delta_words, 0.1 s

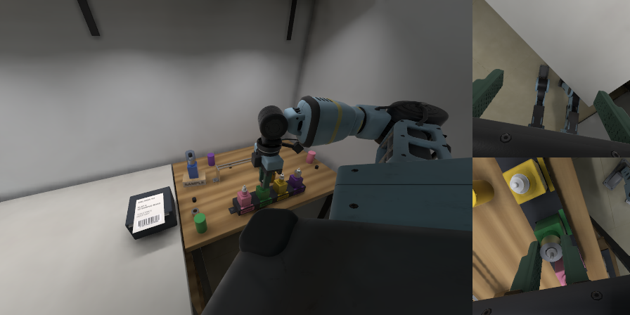R 93 363 388, 0 100 0, 22 0 -97, 24. L -329 184 -36, 0 100 0, 54 0 84, 110. Head -57 34. Camera 457, 0 57 82, 100 0 0

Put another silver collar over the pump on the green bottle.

R left 1 down 1 tipaway 0 open 15 L right 0 tipaway 0 E500500
